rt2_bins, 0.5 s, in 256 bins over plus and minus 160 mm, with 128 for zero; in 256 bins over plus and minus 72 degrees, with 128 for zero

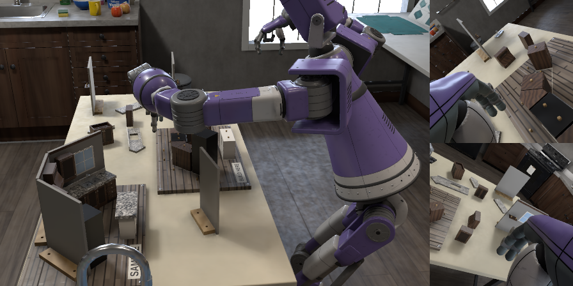R 346 -426 287, 0 0 -100, 99 17 0, 63, tips 15 7 124, 23 86 125, 6 85 125, -10 40 66. L 593 49 141, -1 -1 -100, -31 95 0, 67, tips 15 -6 125, 24 -88 125, 7 -88 125, -10 -40 66. Base. Camera -148 1413 831, 33 -83 -44, -93 -37 1

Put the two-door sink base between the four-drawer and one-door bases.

0 128 128 128 128 128 128 86 128 128 128 128 128 128 128 128 128 128 128 128 199 167 118 128 128 185 76 128 128 128 128 128 128 128 128 128 128 128 128 128 128 128
